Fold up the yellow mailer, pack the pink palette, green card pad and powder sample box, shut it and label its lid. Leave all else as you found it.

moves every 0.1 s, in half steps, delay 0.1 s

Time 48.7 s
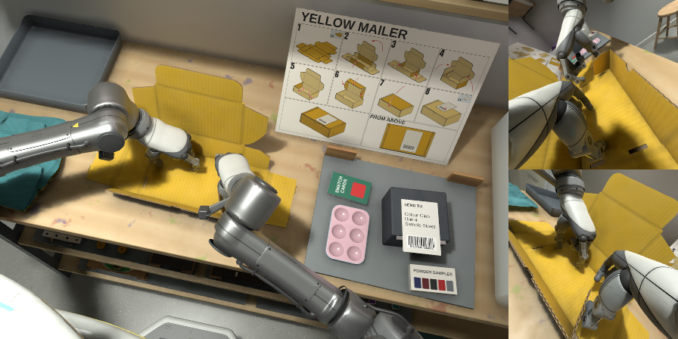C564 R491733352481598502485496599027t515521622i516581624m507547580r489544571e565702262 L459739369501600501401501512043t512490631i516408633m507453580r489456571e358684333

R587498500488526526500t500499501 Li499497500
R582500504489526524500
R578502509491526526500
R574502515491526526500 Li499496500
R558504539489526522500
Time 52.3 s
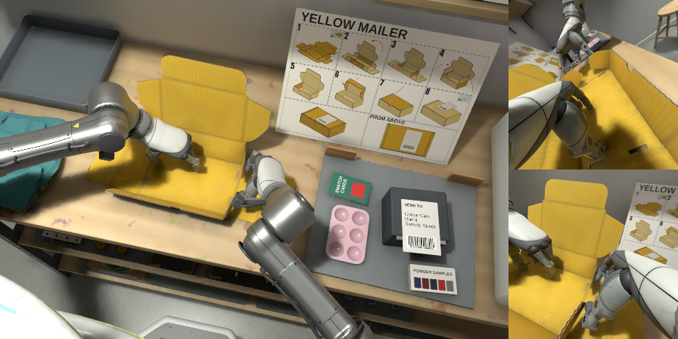C564 R501731354454588511512494599027t515521623i517581624m507547580r489544571e571699250 L459739369500600501401500512044t512491631i516408633m507453580r489456571e358684333

R549458484505438486500 Li499494500
R546470485506436485500
R540484487508436486500
R532498491514436488500
R524508495517438488500 Lt500502501
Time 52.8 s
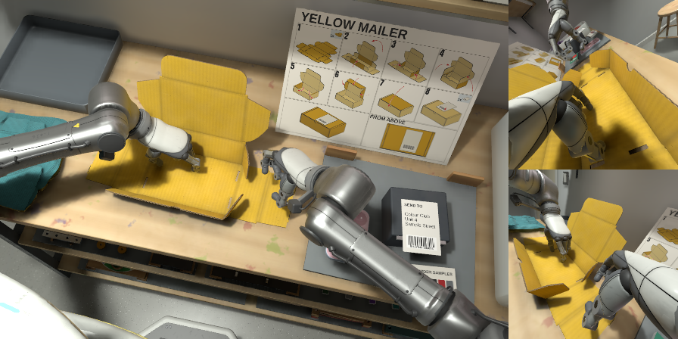C564 R513724350465593494457489590027t515521623i517581624m507547580r489544571e595666261 L459739369500600501401500512044t512491631i516408633m507453580r489456571e358684333

R521516496520438487500
R521524496520438487500e509438554
R519528494518438486500e497468548 Li499494501
R516530492518436486500
R516530492518436486500 Li499493501
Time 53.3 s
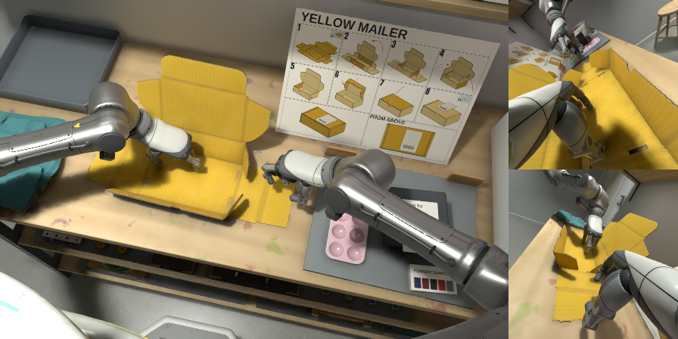C564 R519729348477597495419484556027t515521623i517581624m507547580r489544571e598654271 L459739369500600501401500512044t512491631i516408633m507453580r489456571e358684333

R514522495514450491500
R506510499506474495500
hold
Li499492500
hold
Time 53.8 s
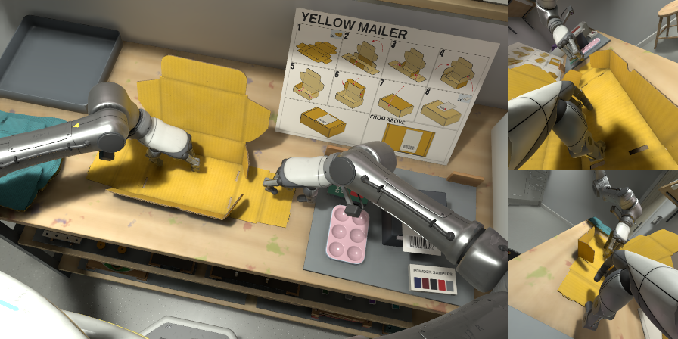C564 R522734347485599499404486524027t515521623i517581624m507547580r489544571e596655276 L459739369501600501401501512044t512491631i516409633m507453580r489456571e357684333

R498512499500498500500
R498532499
R497542500
R498536503 Li499492499
R493522502
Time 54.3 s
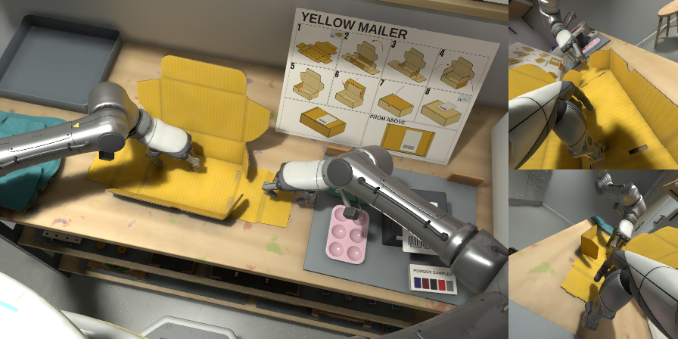C564 R522739347485599498404485523027t515521623i517581624m507547580r489544571e594658276 L459739369501600501401501512043t512490631i516409633m507453580r489456571e357684333

R486508502
R483502502
R479502504i500500499
R483502502 Li500497501
R489500502500498500500 Li500498501
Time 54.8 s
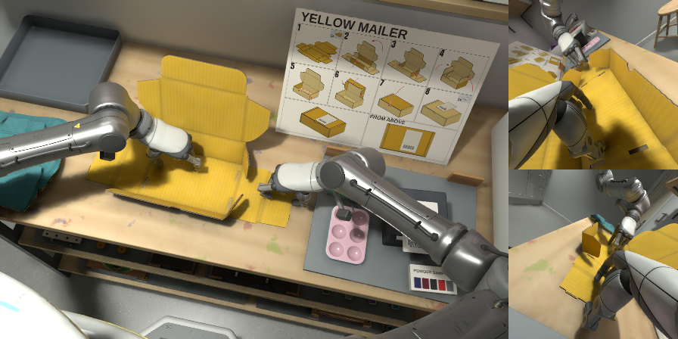C564 R519741348485599498404486523029t514519622i517581624m507547580r489544571e593661278 L459739369500600501401500512045t512490631i516405632m507453580r489456571e358684333

hold
Rt501504500 Li500498501
R496502502t501505500 Lt500501501
Rt501506500 Li500499501
R494500501 Li500499500
R494498501t501506500
R494496501t501507499 Li501500500
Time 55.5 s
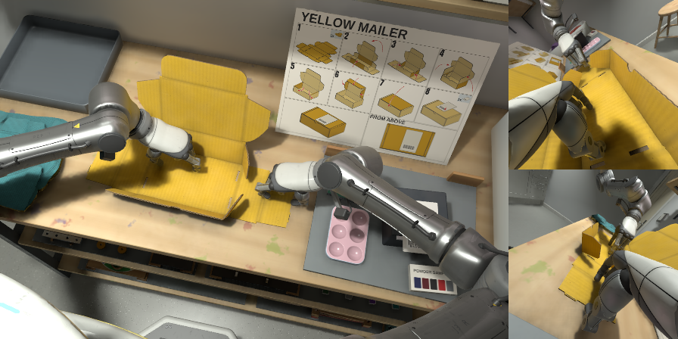C564 R519741348486599498404486523030t514518622i517581623m507547580r489544571e593661279 L459739369500600501401500512045t512491632i516406633m507453580r489456571e358684333

R493494502 Lt500501500
R493492502t501508499
R493492502 Li501501501
R493490502500500500500t502509499
R493490502t502510499 Li501502501
